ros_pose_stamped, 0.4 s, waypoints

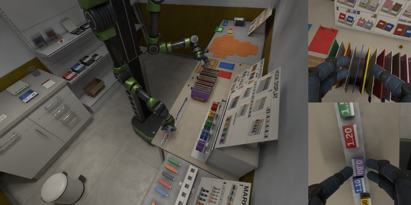R 485 -221 39, -1 -1 -100, -99 -16 1, 21, tips 0 -20 145, 12 19 146, -12 19 147. L 430 399 215, 60 22 -77, 34 -94 0, 36, tips 0 27 145, 12 -26 147, -12 -26 147. Base. Camera 825 -608 996, -49 41 -77, 74 66 -12
right_pose: {position: {x: 0.4854, y: -0.2212, z: 0.0394}, orientation: {x: 0.762, y: -0.648, z: -0.001, w: 0.007}}
right_gripper: {position: 0.0215}
right_thumb: {thumb_x: 0.0000, thumb_y: -0.0196, thumb_z: 0.1454}
right_index: {index_x: 0.0115, index_y: 0.0190, index_z: 0.1465}
right_middle: {middle_x: -0.0115, middle_y: 0.0190, middle_z: 0.1466}
left_pose: {position: {x: 0.4298, y: 0.3989, z: 0.2152}, orientation: {x: -0.926, y: -0.161, z: -0.337, w: 0.060}}
left_gripper: {position: 0.0357}
left_thumb: {thumb_x: 0.0000, thumb_y: 0.0271, thumb_z: 0.1453}
left_index: {index_x: 0.0115, index_y: -0.0257, index_z: 0.1466}
left_middle: {middle_x: -0.0115, middle_y: -0.0257, middle_z: 0.1469}
base: {forward: 0.0000, left: 0.0000, turn_left: 0.000}

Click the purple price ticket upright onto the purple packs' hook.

right_pose: {position: {x: 0.4858, y: -0.2207, z: 0.0365}, orientation: {x: 0.762, y: -0.648, z: -0.001, w: 0.006}}
right_gripper: {position: 0.0213}
right_thumb: {thumb_x: 0.0000, thumb_y: -0.0195, thumb_z: 0.1454}
right_index: {index_x: 0.0115, index_y: 0.0184, index_z: 0.1456}
right_middle: {middle_x: -0.0115, middle_y: 0.0184, middle_z: 0.1456}
left_pose: {position: {x: 0.4296, y: 0.3988, z: 0.2153}, orientation: {x: -0.926, y: -0.161, z: -0.337, w: 0.059}}
left_gripper: {position: 0.0361}
left_thumb: {thumb_x: 0.0000, thumb_y: 0.0274, thumb_z: 0.1453}
left_index: {index_x: 0.0115, index_y: -0.0258, index_z: 0.1465}
left_middle: {middle_x: -0.0115, middle_y: -0.0256, middle_z: 0.1470}
base: {forward: 0.0000, left: 0.0002, turn_left: 0.000}
